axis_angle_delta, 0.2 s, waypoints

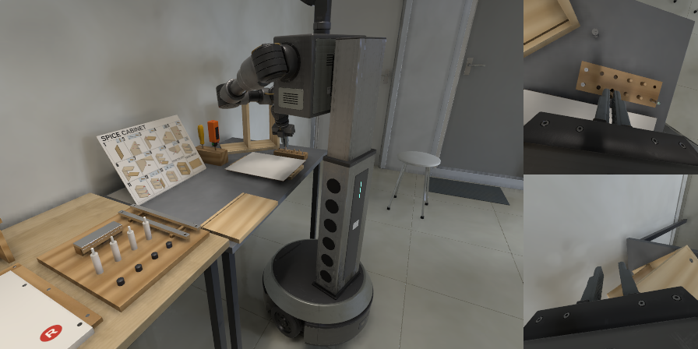R 625 -350 1055, 74 35 -57, -52 -24 -82, 28. L 325 -120 817, 11 -32 -94, -95 -32 0, 6. Base. Camera -623 969 1279, 66 -63 -40, -70 -72 -3

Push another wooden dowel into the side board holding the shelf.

right position: 0.0 0.1 0.0
left position: 3.0 2.9 0.6; rotation: 0.07 0.06 1.00 6.0; gripper: 0.0
